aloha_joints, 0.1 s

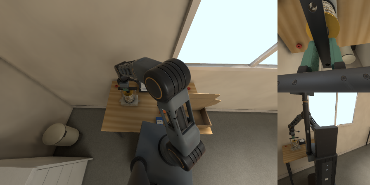R joints -49 32 96 0 52 127, 376 365 215, 0 0 -100, -98 -20 0, 23. Torso joints 569. Base. Head 13 58. Camera 8 182 782, 52 12 -85, 23 -97 0
[-0.857, 0.550, 1.679, 0.003, 0.912, 2.225, 0.25, 0.569, 0.000, 0.000, 0.000, 0.228, 1.007]

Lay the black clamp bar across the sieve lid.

[-0.857, 0.551, 1.678, 0.002, 0.912, 2.225, 0.15, 0.569, 0.000, 0.000, 0.000, 0.228, 1.007]
